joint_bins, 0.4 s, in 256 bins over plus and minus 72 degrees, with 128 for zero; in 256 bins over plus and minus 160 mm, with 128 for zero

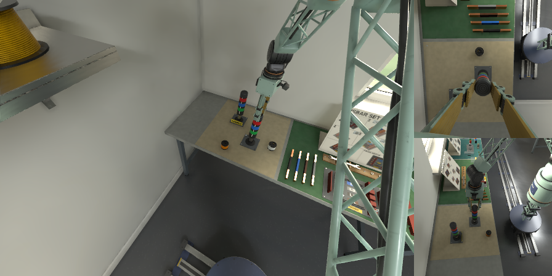R joints -23 44 94 0 42 120, 796 320 258, 0 0 -100, -99 13 0, 48. Torso joints 230. Camera 47 247 873, 56 31 -77, 48 -87 0

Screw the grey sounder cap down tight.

128 128 128 128 128 192 63 128
